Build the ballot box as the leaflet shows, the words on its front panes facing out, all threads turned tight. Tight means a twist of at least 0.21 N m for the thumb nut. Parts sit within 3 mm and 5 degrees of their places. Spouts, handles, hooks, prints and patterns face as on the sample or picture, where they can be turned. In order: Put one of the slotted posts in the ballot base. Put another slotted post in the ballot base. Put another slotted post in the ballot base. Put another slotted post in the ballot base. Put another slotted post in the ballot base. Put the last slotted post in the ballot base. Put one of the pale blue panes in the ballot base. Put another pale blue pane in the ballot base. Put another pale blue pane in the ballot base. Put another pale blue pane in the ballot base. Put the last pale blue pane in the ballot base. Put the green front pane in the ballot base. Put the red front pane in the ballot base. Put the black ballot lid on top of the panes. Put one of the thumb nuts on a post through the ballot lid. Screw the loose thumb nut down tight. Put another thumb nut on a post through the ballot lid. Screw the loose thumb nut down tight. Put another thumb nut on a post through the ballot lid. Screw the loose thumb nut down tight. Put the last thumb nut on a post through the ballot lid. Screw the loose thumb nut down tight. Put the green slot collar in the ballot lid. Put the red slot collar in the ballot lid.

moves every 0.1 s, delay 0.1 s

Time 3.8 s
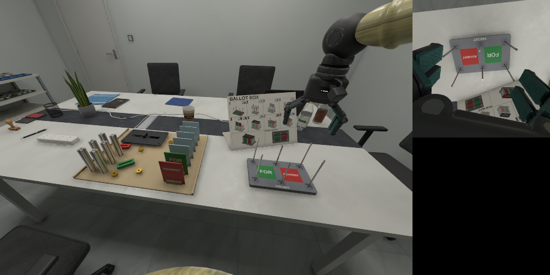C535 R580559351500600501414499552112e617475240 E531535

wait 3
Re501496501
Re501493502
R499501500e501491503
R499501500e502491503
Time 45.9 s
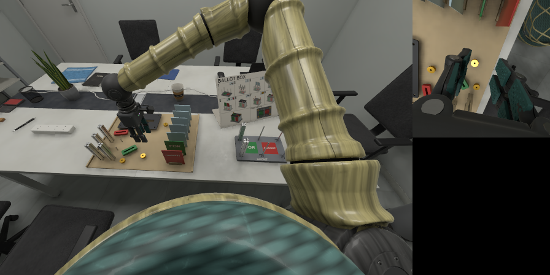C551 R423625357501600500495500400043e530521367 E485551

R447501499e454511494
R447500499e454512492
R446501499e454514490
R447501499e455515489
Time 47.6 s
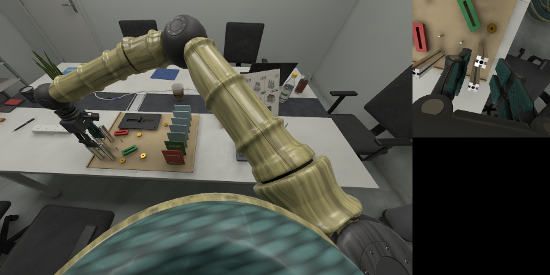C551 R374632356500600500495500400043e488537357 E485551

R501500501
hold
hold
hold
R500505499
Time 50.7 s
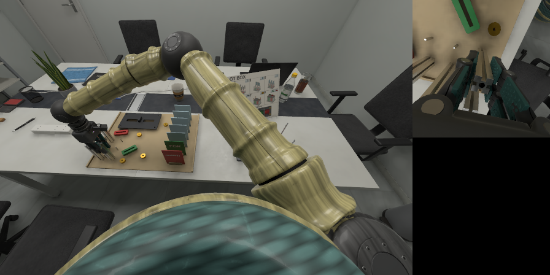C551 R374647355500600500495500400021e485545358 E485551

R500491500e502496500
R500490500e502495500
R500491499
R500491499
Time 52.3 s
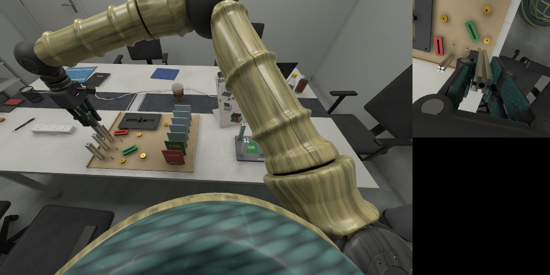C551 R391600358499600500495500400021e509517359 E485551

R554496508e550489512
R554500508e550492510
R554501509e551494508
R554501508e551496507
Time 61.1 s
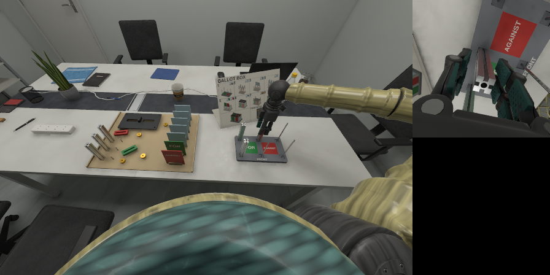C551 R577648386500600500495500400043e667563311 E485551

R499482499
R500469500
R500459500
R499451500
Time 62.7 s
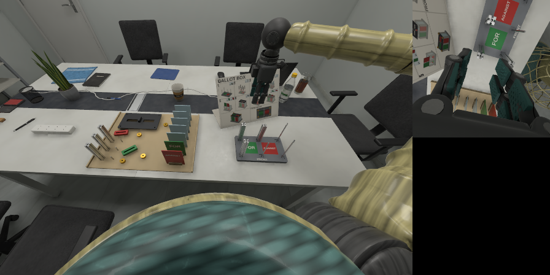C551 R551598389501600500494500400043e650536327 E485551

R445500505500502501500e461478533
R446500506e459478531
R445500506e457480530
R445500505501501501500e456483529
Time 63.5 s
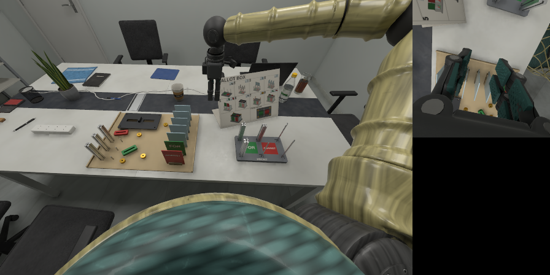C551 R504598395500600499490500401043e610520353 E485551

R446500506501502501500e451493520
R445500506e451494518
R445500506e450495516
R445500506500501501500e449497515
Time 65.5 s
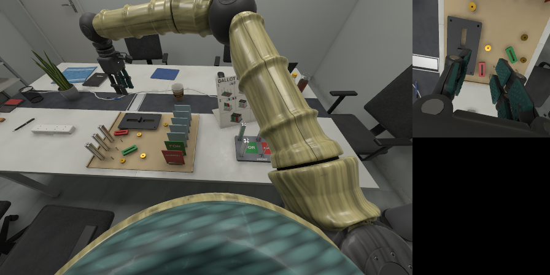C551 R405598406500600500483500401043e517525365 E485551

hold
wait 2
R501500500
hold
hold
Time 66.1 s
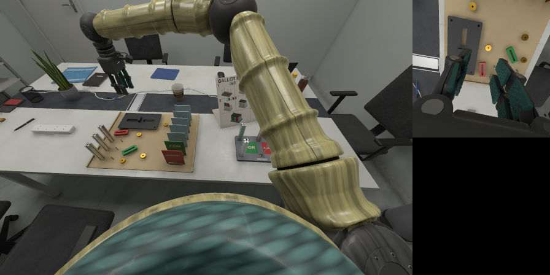C551 R405598406500600500483500401043e517525365 E485551

hold
B501500503
B504500515
B509500532
R497501499 B514501548
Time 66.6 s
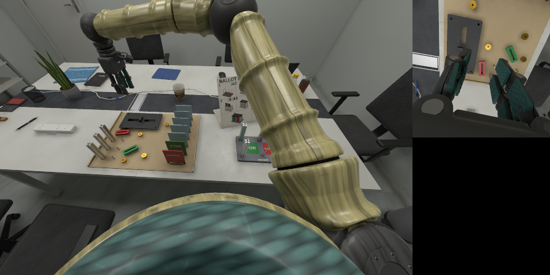C551 R405598406499600500483500401043e514525367 E485551

R496502499 B517501557
B516501556
B514501548
B510500534
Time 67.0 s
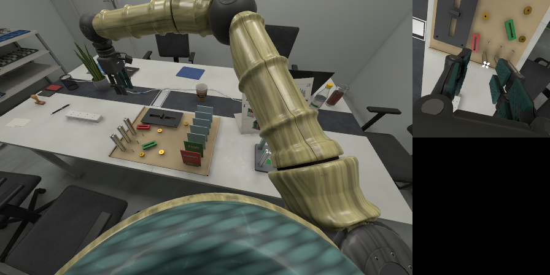C551 R405599406500600500483500401043e514525366 E485551

R502498501 B505500516
R503499501
hold
hold
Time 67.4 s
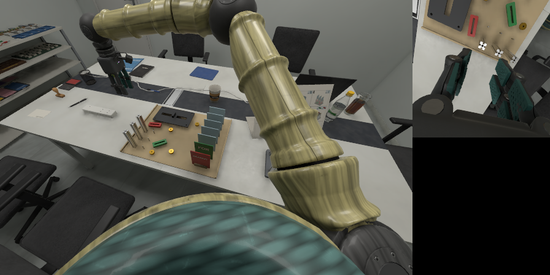C551 R405598406500600500483500401043e517525365 E485551

hold
hold
hold
R500506499
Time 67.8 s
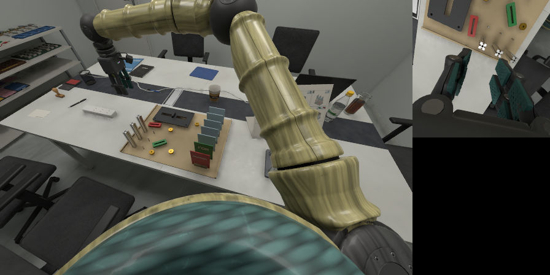C551 R405598406500600500483500401043e517525365 E485551

R500514499
R500527499
R500538499500501500500e499517506
R501546499e499522508
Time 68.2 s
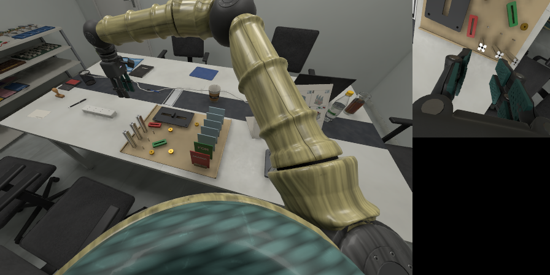C551 R405607406500600500483500401042e516530367 E485551

R501548499500502500500e498522507
R500542498500505500500e497519505
R500534498500507500500e497516504
R500523500500507500500
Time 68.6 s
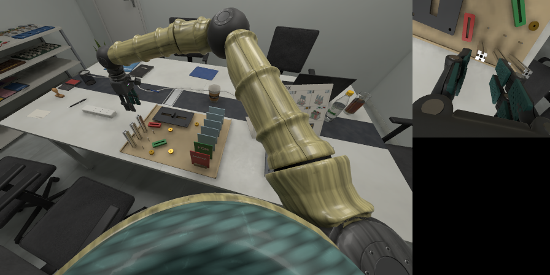C551 R405626405500600500477500403043e515538369 E485551

R501517500500506500500
R500508500
hold
hold
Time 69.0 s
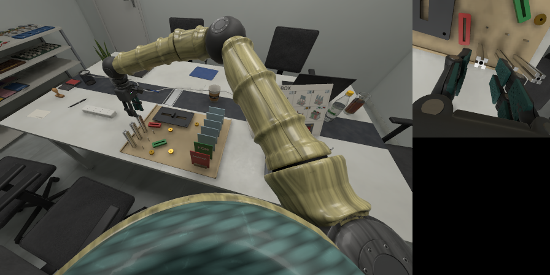C551 R405633405500600500471500404043e514540370 E485551

hold
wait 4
R499500499
hold
hold
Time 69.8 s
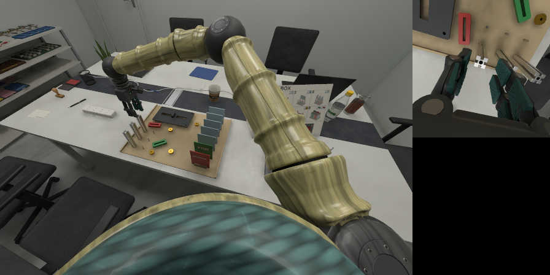C551 R405632405500600500471500404043e514540370 E485551

hold
R500504500
R501510501
R501519501
R500525500e499514503
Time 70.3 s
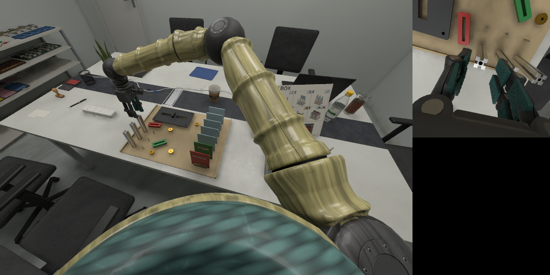C551 R405635405500600500471500404043e514542370 E485551

R500527500e498516503
R500525500e498514502
R500519499e498509501
R500513499e499507501
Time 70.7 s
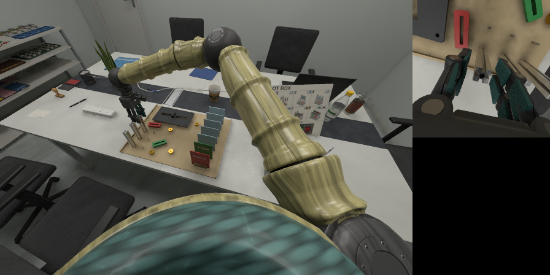C551 R405647405500600500471500404043e512548371 E485551

R500506500
hold
hold
R500499499501500500460
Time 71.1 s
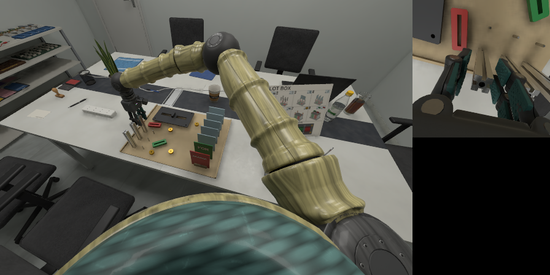C551 R405649406500600500471500404043e512549371 E485551

R500500500501500500460
R500500500500500500460
R500500500500500500474
hold
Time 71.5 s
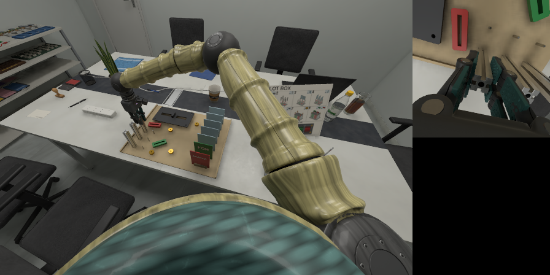C551 R405649405500600500471500404021e512549371 E485551

hold
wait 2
R500497500
R500493500
R500491500
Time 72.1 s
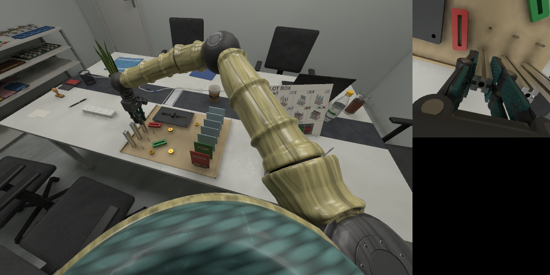C551 R405648405500600501471501404021e512548371 E485551

R500490500
R499490500
R499491499
R500491499
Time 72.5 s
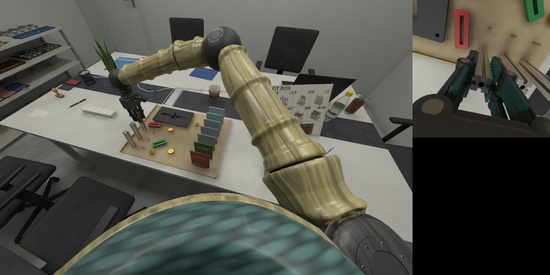C551 R405644405500600501471501404021e512545371 E485551

R500490500
R500488500e504496500
R500485500e504495500
R500475500e504488498
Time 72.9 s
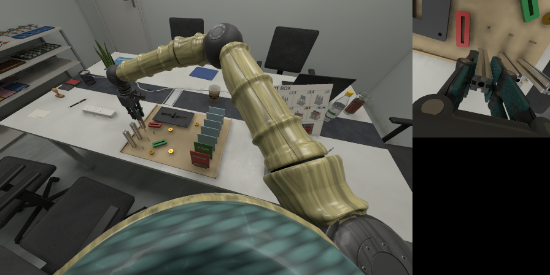C551 R405639405500600501471501404021e514543370 E485551

R500463500e505481496
R500453500e506478495
R500448500e505476494
R500447500e504476493
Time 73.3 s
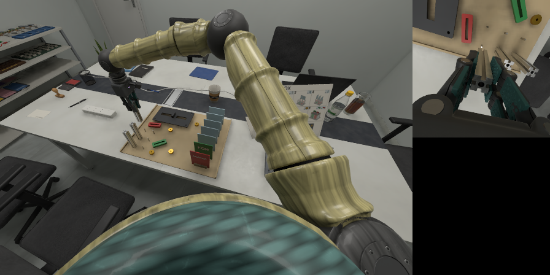C551 R405620406500600501471501404021e516534368 E485551

R500446500
R502447499
R505446498e508476492
R514449495
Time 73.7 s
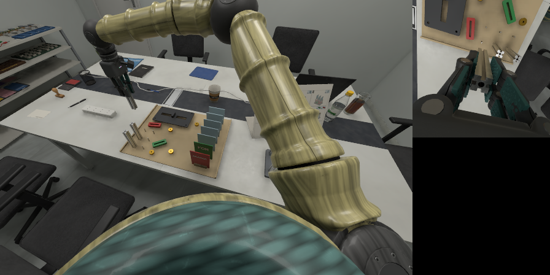C551 R406596405500600501471501404021e519523365 E485551

R525455493
R537465489499500500500e539476497
R545476486e548481499
R550488486e553484499
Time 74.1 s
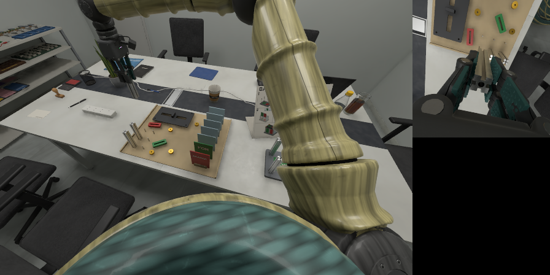C551 R421580401499600501471501404021e535511363 E485551

R551495485e553488499
R553499484499499499500e554491498
R553500484e553493495
R553501484e553495493
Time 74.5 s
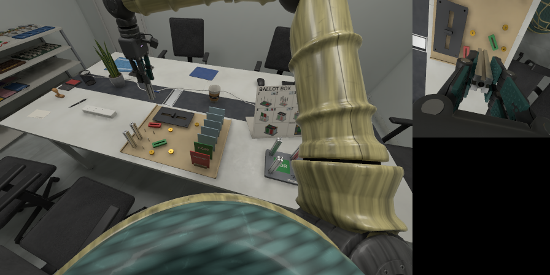C551 R444579394499600501472501404021e558507361 E485551

R553501484e553497492
R552501485e552499491
R552500484499499500500e552500488
R552501484e552502486
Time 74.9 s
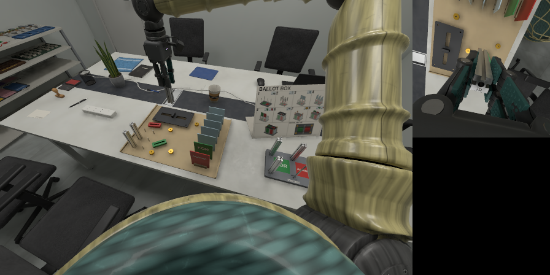C551 R466579387499600501473500404021e582506357 E485551

R553500484e551504485
R552501484499499499500e551506484
R552501484e550508482
R552501484e551510480
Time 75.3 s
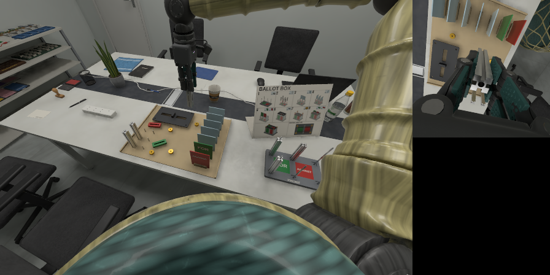C551 R486579381499600500474500403021e599507351 E485551

R552500484e550512478
R552500484500499499500e550515476
R552500484e549518474
R547501485
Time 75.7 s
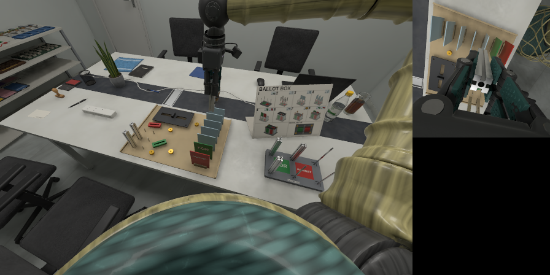C551 R512579373499600501475501403021e627515338 E485551

R541501488
R528501492
R516500495
R507500497
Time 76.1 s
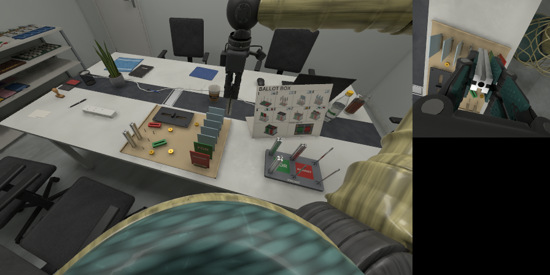C551 R525579369500600501475501403021e639520330 E485551

hold
hold
hold
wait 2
B500500494
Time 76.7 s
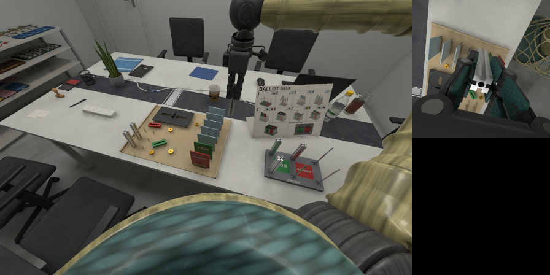C551 R526579369500600501475501403021e640520330 E485551

B500500482
R500500499 B500500468
R502500499 B500500456
R502499499 B500500445
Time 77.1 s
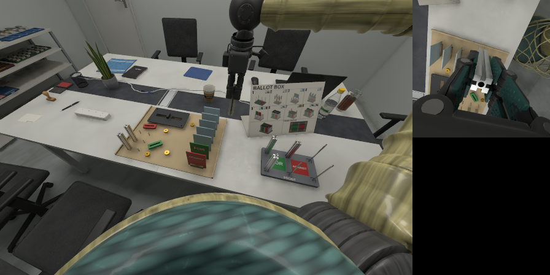C551 R526579369500600500475501403021e642520327 E485551

B500500437
B500500431
B500500428
B500500425
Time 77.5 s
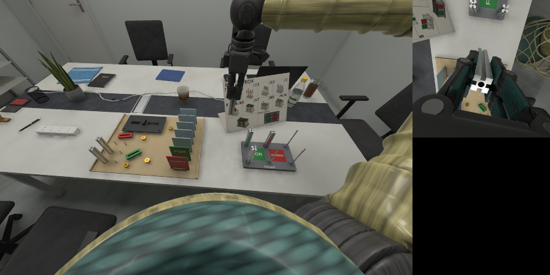C551 R526579368500600500475500403021e643520326 E485551

R500500499 B500500427
B500500430
B500500436
B500500444
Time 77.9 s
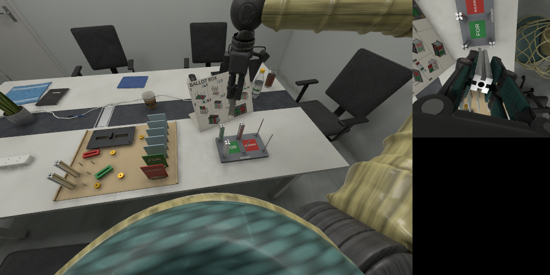C551 R527579368500600501475500403021e643521326 E485551

R498499500 B500500455
B500500467
B500500480
R498500500 B500500492
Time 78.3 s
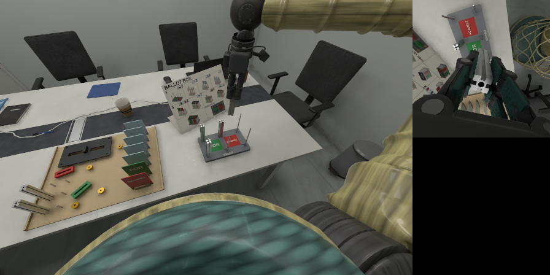C551 R526579369500600501475501403021e640520329 E485551

R497500500
hold
R499499500
hold
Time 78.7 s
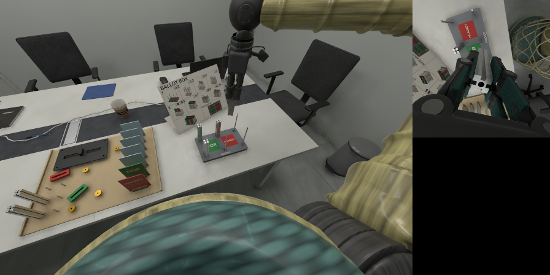C551 R526579369500600501475501403021e640520330 E485551

hold
hold
R499500500
R499505499500497500500
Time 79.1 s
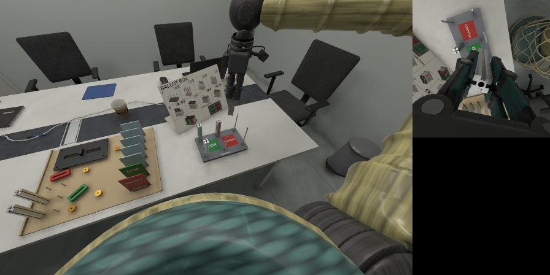C551 R526579369500600501475501403021e640520330 E485551

R500511499500493500500
R500516499500488500500
R500519499500484500500
R499519499500482500500
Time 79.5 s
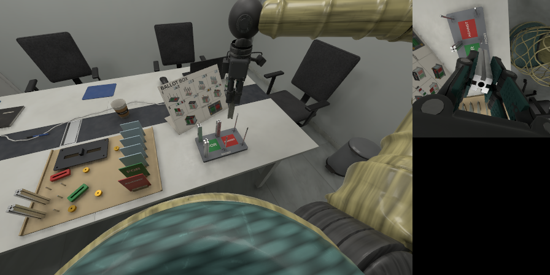C551 R526586368500600501491501400021e640523331 E485551

R499519498501481500500
R499518498501482500500e502513505
R500517499500482500500
R500518499500483500500
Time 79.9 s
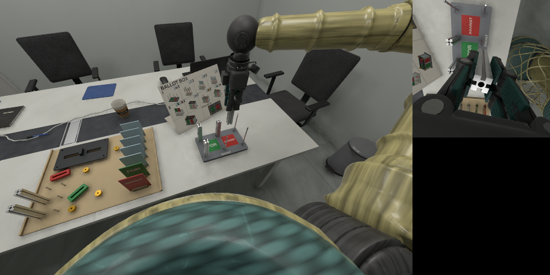C551 R526594368500600501519501402021e640527334 E485551

R500519499500486501500
R500525499500492500500
R499531499
R499527499e499511507
